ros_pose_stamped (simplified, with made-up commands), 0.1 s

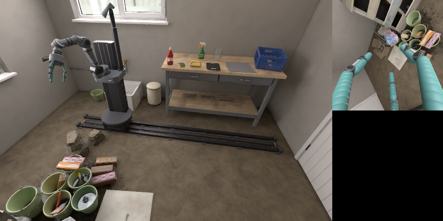R 687 -43 1130, 71 14 -69, -17 -92 -36, 98. Base. Camera 1674 990 1704, -78 -12 -61, -16 99 0
pose: {position: {x: 0.6869, y: -0.0428, z: 1.1297}, orientation: {x: -0.907, y: 0.148, z: -0.369, w: 0.139}}
gripper: {position: 0.0978}
base: {forward: 0.0000, left: 0.0000, turn_left: 0.000}

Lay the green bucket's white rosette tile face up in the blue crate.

pose: {position: {x: 0.6869, y: -0.0416, z: 1.1294}, orientation: {x: -0.907, y: 0.149, z: -0.369, w: 0.137}}
base: {forward: 0.0000, left: -0.0059, turn_left: -0.010}
